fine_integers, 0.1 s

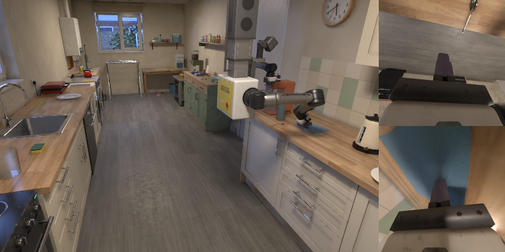R 615 -65 17, 53 1 -85, -85 -1 -53, 0. L 390 184 291, 0 0 -100, 0 -100 0, 0. Base. Camera -781 -1555 723, 25 90 -36, 96 -27 0
61472,-6546,1664,-19114,18884,-5438,0,38958,18446,29106,31406,36,-28,0,0,0,0

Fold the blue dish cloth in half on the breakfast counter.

57308,-7215,1370,-18947,19214,-5448,22,38909,18441,29108,31412,36,-31,42,1,0,-1
